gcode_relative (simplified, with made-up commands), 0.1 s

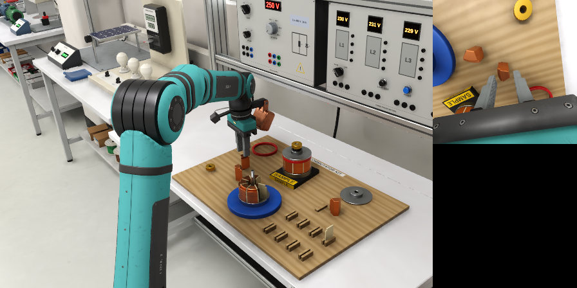R 610 525 81, 0 0 -100, -1 100 0, 32. Camera 30 -612 796, 35 81 -47, 90 -44 -9

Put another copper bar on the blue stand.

G91 G1 X-0.2 Y0.0 Z-2.3
